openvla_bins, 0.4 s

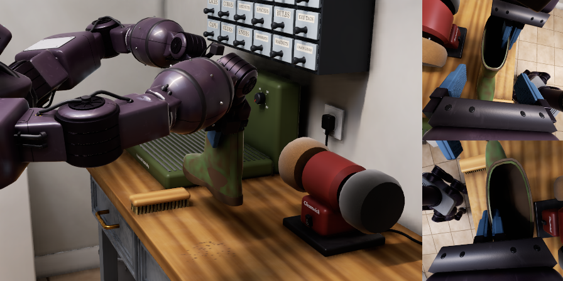R 11 -6 1326, -21 70 69, 92 -11 39, 5. L -6 -73 1417, 28 86 -42, -91 10 -39, 94. Camera 614, 1 -96 -29

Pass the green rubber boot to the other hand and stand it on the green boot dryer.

128 128 128 128 128 128 1 139 162 112 126 128 127 255
